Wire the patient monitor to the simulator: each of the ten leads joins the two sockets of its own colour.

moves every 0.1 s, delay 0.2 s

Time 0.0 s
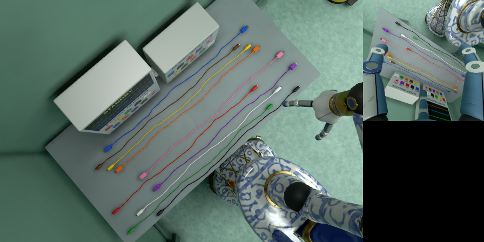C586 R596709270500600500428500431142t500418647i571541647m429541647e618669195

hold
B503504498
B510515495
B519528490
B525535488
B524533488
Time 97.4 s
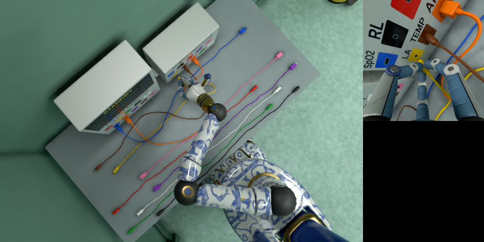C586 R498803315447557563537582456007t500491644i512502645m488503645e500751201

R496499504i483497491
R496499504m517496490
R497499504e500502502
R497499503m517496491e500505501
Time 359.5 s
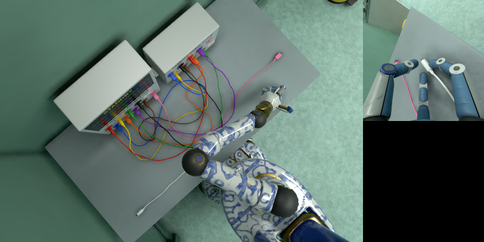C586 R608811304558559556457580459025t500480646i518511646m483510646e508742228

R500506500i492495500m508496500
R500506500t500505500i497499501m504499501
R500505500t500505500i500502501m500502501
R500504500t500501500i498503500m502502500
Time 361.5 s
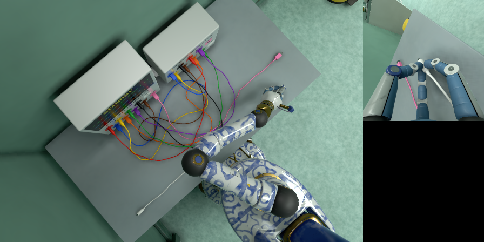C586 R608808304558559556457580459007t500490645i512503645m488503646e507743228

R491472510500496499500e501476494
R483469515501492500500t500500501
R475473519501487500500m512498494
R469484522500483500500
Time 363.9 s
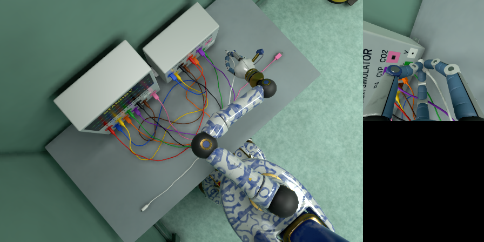C586 R550794341456558568532581451007t500490645i512503645m488503646e516749243

R483519515501492501500e510500512
R486518513
R491514509
R496507504
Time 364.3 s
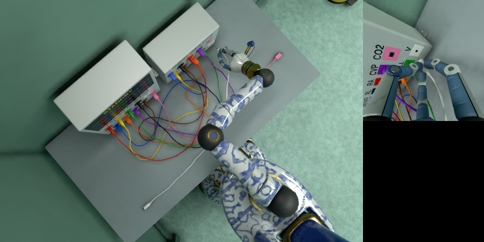C586 R542801346444557560539582458007t500490645i512503645m488503646e522748250

hold
hold
hold
R499499501501500500500t500501499i483497491m517497491
R498498502502501500500t500502499i481496490m519496490e499495499
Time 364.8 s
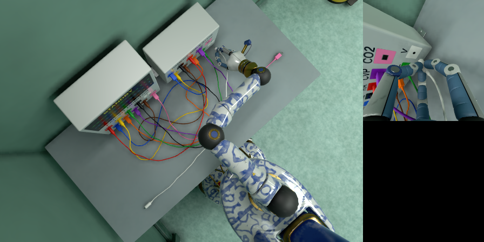C586 R541803348444557560539582458007t500490645i512503645m488503646e523750251

R496498504502501501500i481496489m519496489e499492500
R496499504e501491501
R496500504i482496490m518497490
R496499504
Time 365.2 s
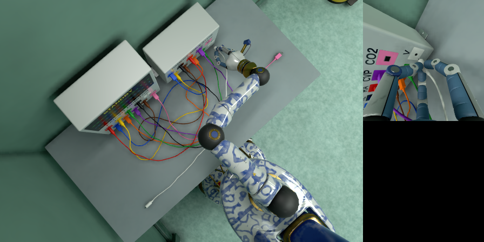C586 R540803349445556562538583459007t500491644i512503645m488503645e522748251

R497500504
R497499505i481497490
R496499505
R496499504m519497490
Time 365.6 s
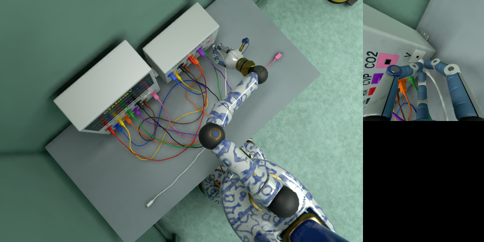C586 R538803351444556562538583459007t500491644i512503645m488503645e523746251

R497499503
R497498503
R496499503
R496500503
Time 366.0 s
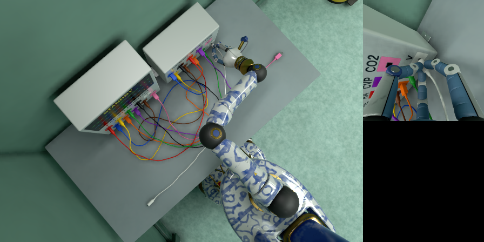C586 R537802353445556562538583459006t500491644i512503645m488503645e523746252

hold
hold
R497500502500500501500i481496489m519496489
R498500502497500504500
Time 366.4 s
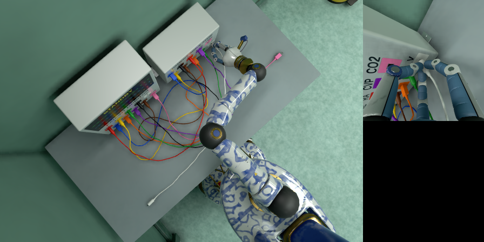C586 R537802353445556562538583459006t500491644i512503645m488504645e523746252

R499500503494500507500
R499501503493500509500
R499500502494500508500
R498500502498500502500
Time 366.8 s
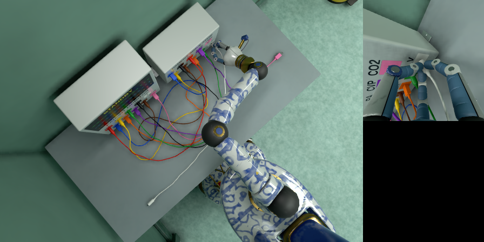C586 R537802353441555559532583454006t500491644i511503645m488504645e525744254

R497500501504500495500
R496500500507500492500
R496501501508500491500
R496501501508499491500t500500499
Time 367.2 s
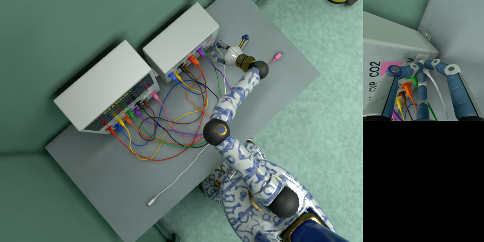C586 R536802353441555559532583454006t500491644i512503645m488504645e526743255

R496500501509499491500
R496500501508500491500
R496501501507500492500t500500501
R497501502502500498500
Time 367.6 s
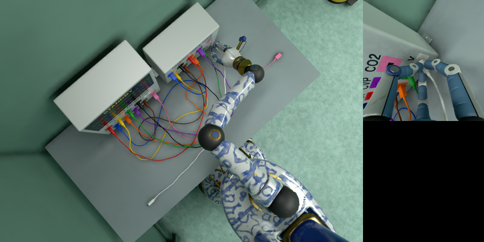C586 R536802353448556565543583464006t500491643i511503645m488504645e522745250

R498500502497500505500
R499500503493500508500
R499500503493500508500t500501499
R499500502495500506500
